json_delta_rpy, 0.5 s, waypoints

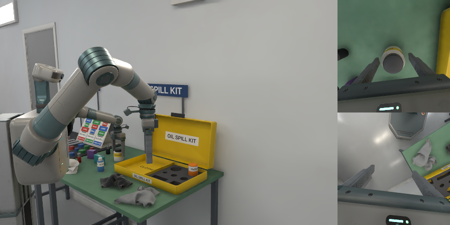R 505 -133 322, 0 0 -100, 0 100 0, 128. L 334 795 51, 0 0 -100, 64 -77 0, 98. Base. Camera 436 -1297 697, 14 98 -16, 99 -14 -1

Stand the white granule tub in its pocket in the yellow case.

{"right": {"position": {"x": 0.5, "y": -0.4, "z": 0.0}}, "left": {"position": {"x": 0.3, "y": -0.1, "z": 0.8}, "rotation": {"roll": 0.0, "pitch": 0.0, "yaw": -0.2}, "grip": 0.66}, "base": {"forward": -0.2, "left": 0.5, "turn_left": 0.0}}
